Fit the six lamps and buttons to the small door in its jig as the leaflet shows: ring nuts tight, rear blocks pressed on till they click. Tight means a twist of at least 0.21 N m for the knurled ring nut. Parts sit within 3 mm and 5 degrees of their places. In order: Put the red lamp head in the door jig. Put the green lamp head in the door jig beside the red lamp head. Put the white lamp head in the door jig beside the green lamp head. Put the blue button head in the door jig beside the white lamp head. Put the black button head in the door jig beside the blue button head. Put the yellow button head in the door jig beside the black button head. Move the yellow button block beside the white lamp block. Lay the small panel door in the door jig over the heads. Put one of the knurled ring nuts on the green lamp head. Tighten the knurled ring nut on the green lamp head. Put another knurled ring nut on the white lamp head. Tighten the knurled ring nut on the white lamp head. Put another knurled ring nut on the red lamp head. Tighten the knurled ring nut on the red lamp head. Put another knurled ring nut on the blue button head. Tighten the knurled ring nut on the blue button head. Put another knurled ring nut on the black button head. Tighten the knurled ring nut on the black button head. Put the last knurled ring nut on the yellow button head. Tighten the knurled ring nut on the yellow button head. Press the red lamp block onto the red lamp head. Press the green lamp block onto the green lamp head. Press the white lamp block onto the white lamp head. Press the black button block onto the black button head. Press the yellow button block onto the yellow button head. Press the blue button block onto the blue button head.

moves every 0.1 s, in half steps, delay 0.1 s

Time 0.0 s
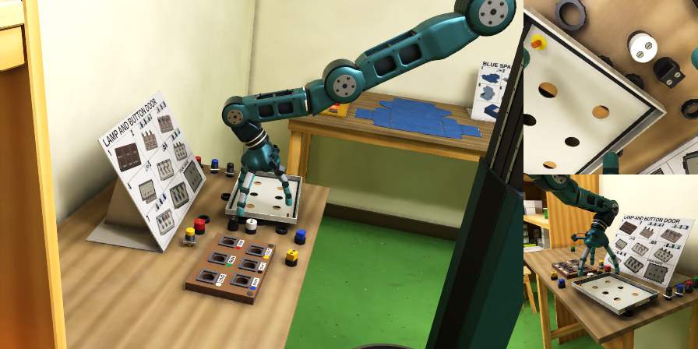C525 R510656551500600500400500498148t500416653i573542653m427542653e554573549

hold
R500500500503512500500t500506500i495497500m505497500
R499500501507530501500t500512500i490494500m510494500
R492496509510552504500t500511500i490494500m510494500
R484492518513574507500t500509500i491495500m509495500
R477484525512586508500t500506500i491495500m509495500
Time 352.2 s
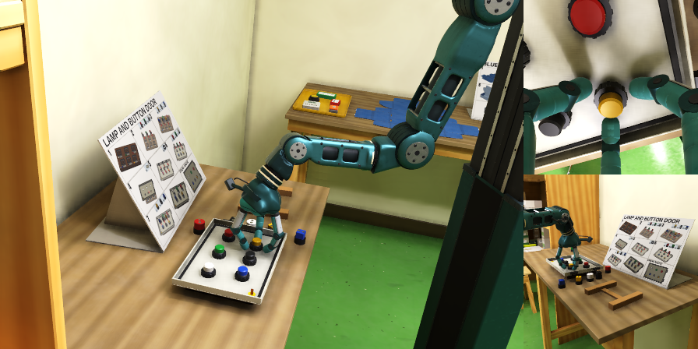C525 R511662508500600500588499548039t500472652i524514652m476514652e592600523

R499500501500390500500
R499500501500386500500
R497500500500386500500
R497500500499386499500
R500500500500388497500
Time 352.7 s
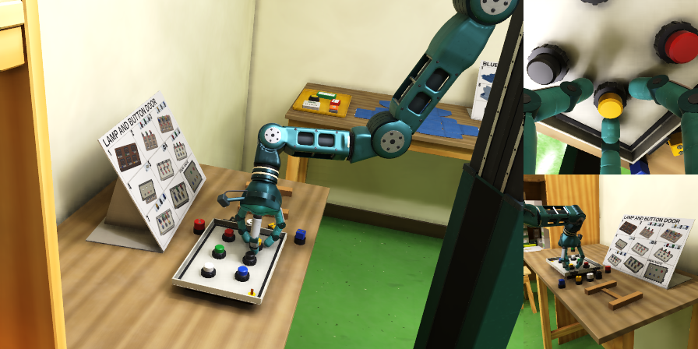C525 R511663508499600501506499600038t500473652i524514652m476514652e578594525

R500500500501388499500
R500500500501386499500
R500498500501386499500
R500498500501388499500
R500500500501388499500
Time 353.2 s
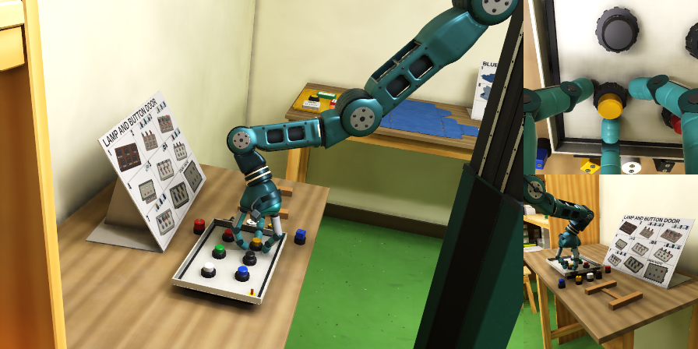C525 R511663508499600500416499554038t500473652i524514652m476514652e558582522

R500500500501386499500
R500500500503386500500
R501500499501386501500
R501500499501386501500
R501500499501388501500
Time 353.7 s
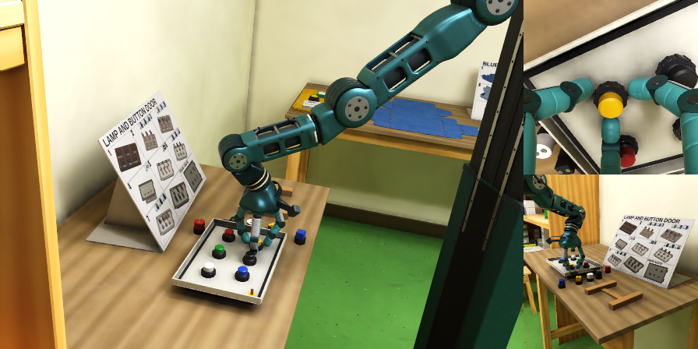C525 R511663508500600499412499452037t500473652i523513652m476514652e554576512

R500500500501388501500
R500502500501388501500
R500502500501386501500
R500500500501386501500
R503500500501386501500
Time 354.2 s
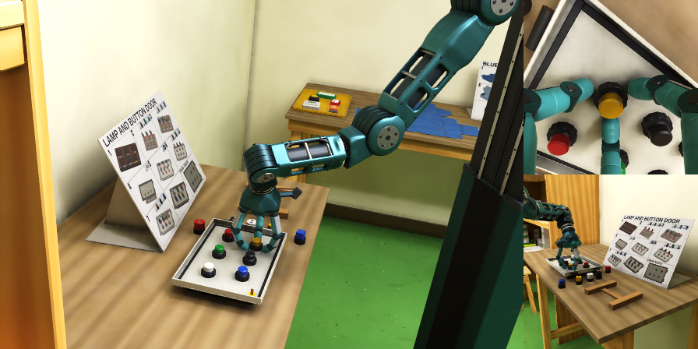C525 R511663508501600499498499400038t500473652i523514652m476514652e571590511

R503500500500388503500
R501502499499388501500
R500502500499388501500
R499500499499394501500
R500500500499404501500
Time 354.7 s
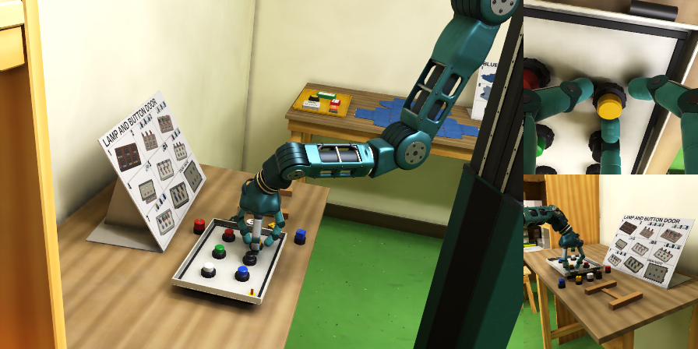C525 R511663508501600501587499450037t500473652i523514652m477513652e589598518

R499500501497432503500
R497500500497470503500
R500500500499492501500
hold
hold
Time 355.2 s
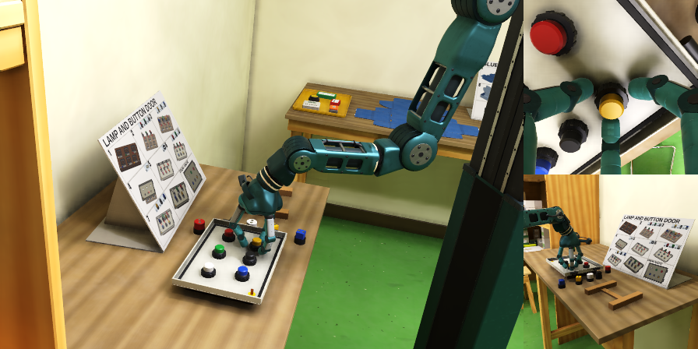C525 R511663508500600500600500499037t500473652i523514652m477513652e593600521

Rt500506500i496497500m505497500
R503500500t500510500i491495500m509495500
R503500500501502499500t500507497i490494496m510494495
Rt500517492i479488488m522487487
R501502501500502500500t500527483i469482476m533481475
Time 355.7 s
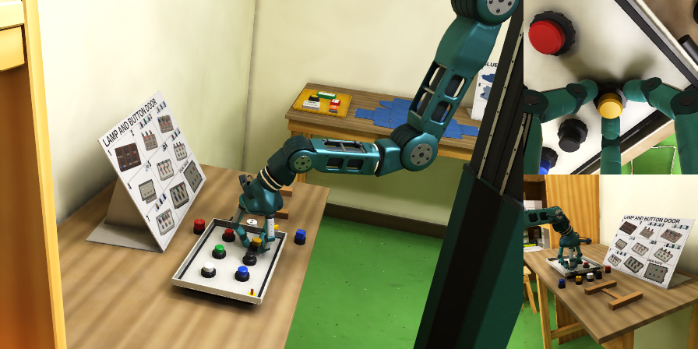C525 R511663508500600501600500498027t500477652i519511652m481511652e594600521

Rt500529483i468482476m533481475
R501500501
R501500501500502500500t500527484
hold
R501502501
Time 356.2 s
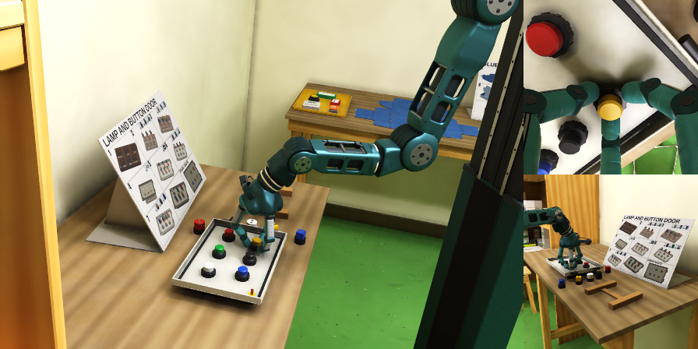C525 R511663508499600500600501496024t500479651i517510651m482510651e594600521

R503502500500526500500
R503502500499564499500
R501502499499588499500
R500502500501596499500
R500502500501598499500
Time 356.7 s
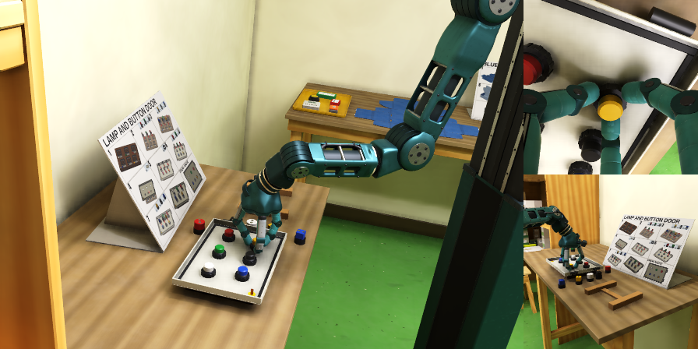C525 R511663508500600499586500450024t500479651i517510651m482510651e591599519

R500502500500598500500
R500504500500596500500
R500502500501596499500
R500502500501596499500t500525486m531481477
R500502500500596500500
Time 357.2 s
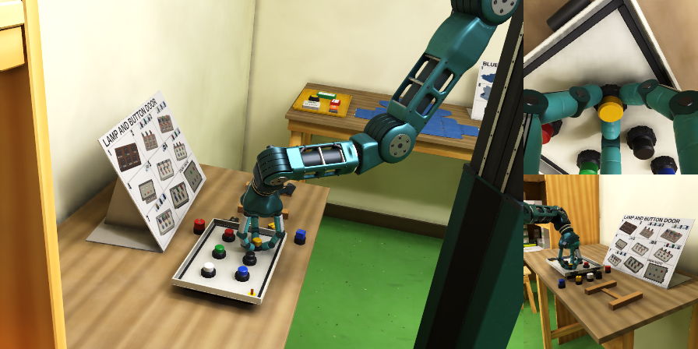C525 R511664508500600500513500401019t500482650i515509650m484509650e577593512

R500502500500596500500
R500502500499596499500
R500502500499598499500i471483478m531482477
R500502500499598499500
R500502500497598500500
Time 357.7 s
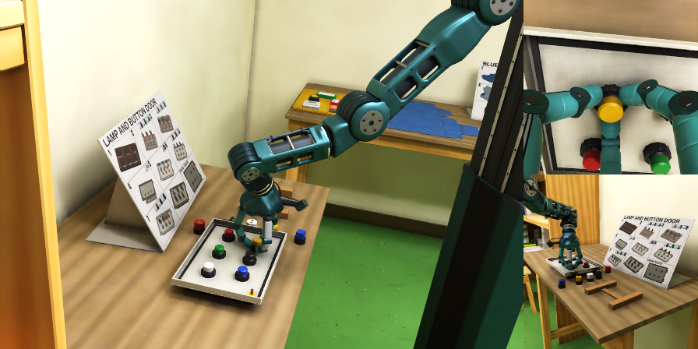C525 R511664508499600501431500428017t500483649i515508649m485509650e559581510

R500502500497600500500
R501502501497600500500
R501502501497600500500
R500502500497600500500
R500504500497600503500
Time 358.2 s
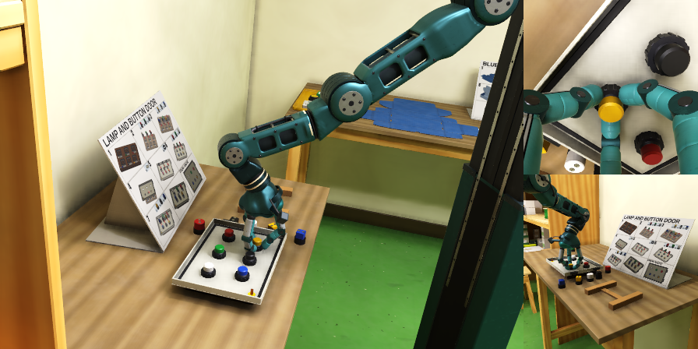C525 R511664508501600501400501509017t500483649i515509649m485509650e550573516

R499504501499600504500
R500504503497600503500
R500504500499596501500
R500504500500586503500
R500504500500580503500
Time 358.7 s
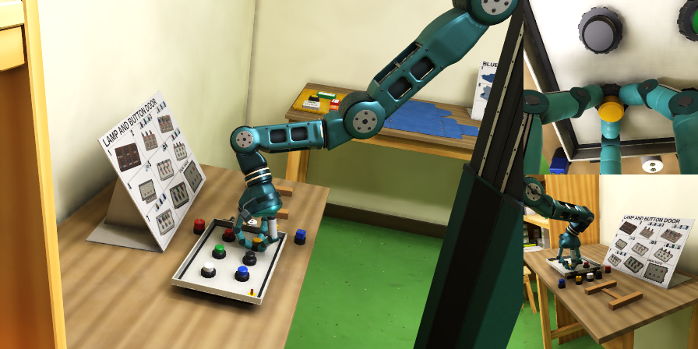C525 R511664508501600500443501582017t500483649i515509649m485508650e562585524

R500504500500578503500
R500506500501578501500
R500506500501580501500
R501506501503580503500
R501506501503580503500
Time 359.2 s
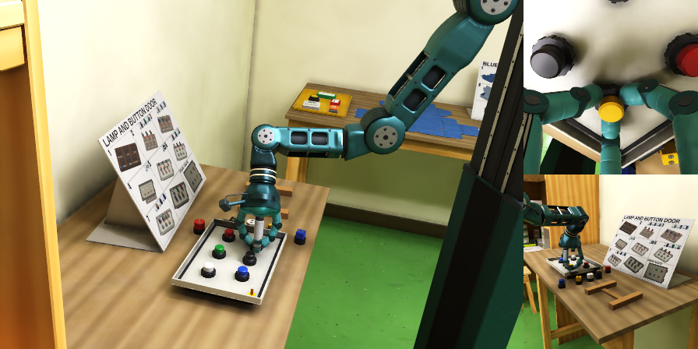C525 R511664508501600499509500600018t500483649i515509649m485509650e576593525

R501506501501580501500
R500506500501580501500
R501508501504580501500
R501508501504580501500
R501508501503580500500i469482477
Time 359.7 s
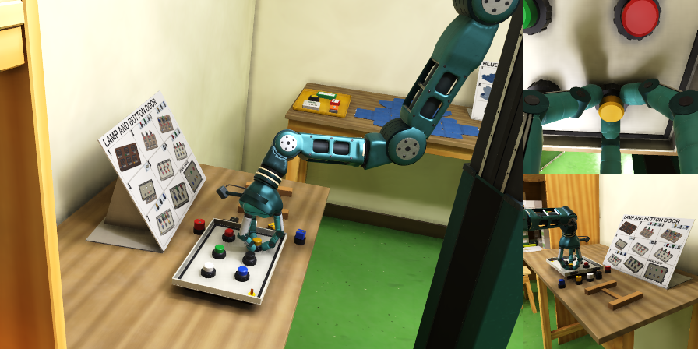C525 R511664508500600499571500570018t500483649i516509650m485508650e588599524

R500508503503580500500
R500508503503560500500t500524486
R497510506504530501500
Ri466480475m525486481
Rt500520488
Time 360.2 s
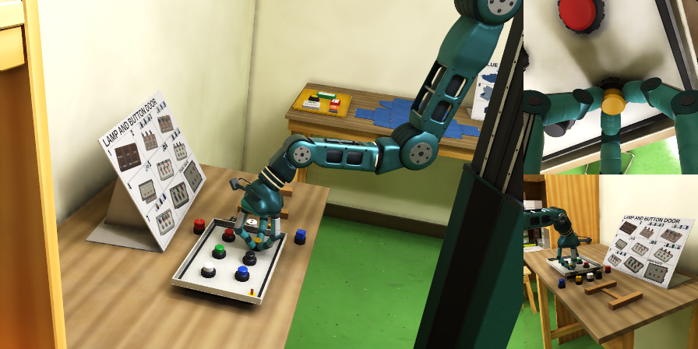C525 R512663507499600498595502531013t500486648i518511651m491505648e593600522

Rm524486479
R496512510t500517491i469482479m521488483
R496502510t500505498i483490491m507496494
R496500510503502500500t500491503i500500499m490506502
R496500510t500487504i505503501m485509503
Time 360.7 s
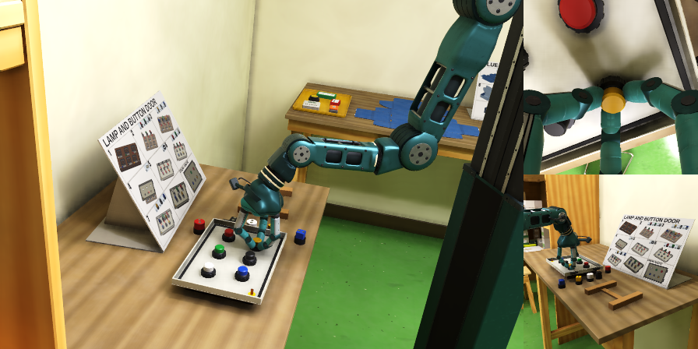C525 R512662507500600500595500531014t500485648i519511651m492505649e593600522

R496500510501500501500t500485505i506503502m482510504
Rt500486505i506503502m487508503
R497500503501476501500t500492503i503501501m496503502
R497498500501438501500t500500501
R499500501500412500500t500503499i499500500m502499500
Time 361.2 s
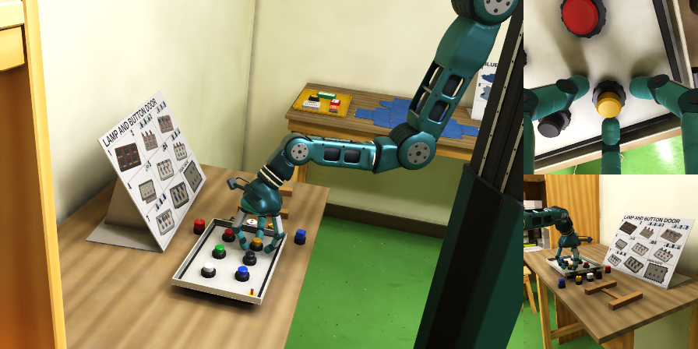C525 R512663508500600500590500543043t500468654i525514653m474515653e593600523

R499502501500404500500t500504499
R497500500499420501500
R497500500499458501500
R500500500500488500500
hold
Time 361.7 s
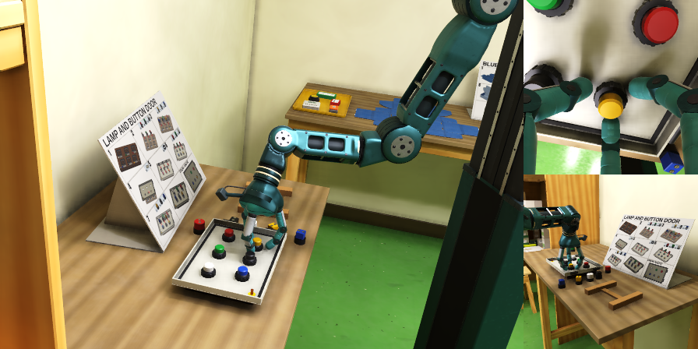C525 R511663508499600500547500588039t500472653i524514653m476514653e586598525

R500500500
Rt500506500i495497500m505497500
R499500501t500511500i491495500m509495500
Rt500507497i491495496m509495496
R499500501500502500500t500517492i479488488m520488488
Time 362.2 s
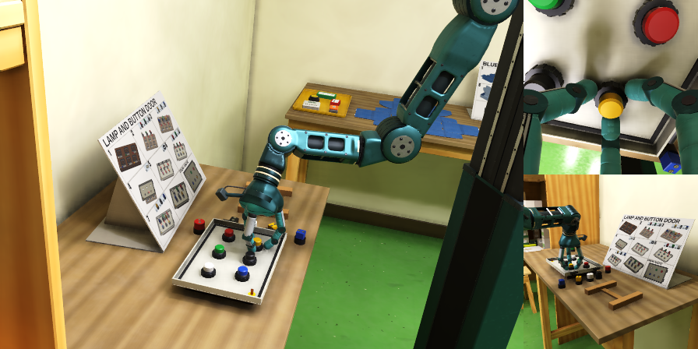C525 R511663508500600500547500588028t500478653i520511653m481511653e585598525

Rt500525484i469482477m531482477
R500498500500502500500t500528484i467481476m532481476
Rt500528483i467481475m532481476
R500500500500502500500
R499502501
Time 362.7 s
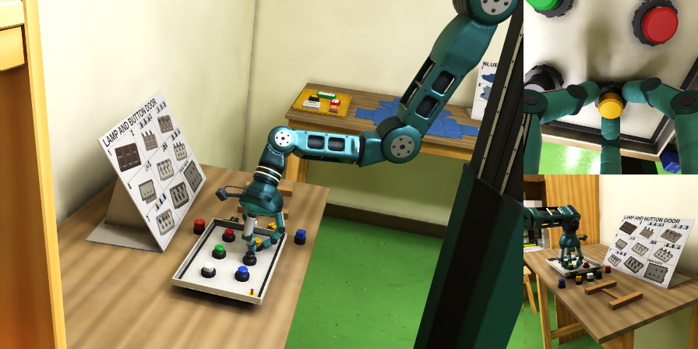C525 R511663508500600500548500588024t500479651i518510651m483510651e585598525

R499504501500504500500t500527484i467480475
R500510500501512499500t500520489i472484479m529483478
R500510500501530499500t500520488i471483477m530483477
R500512500500546500500
R500516500500552500500
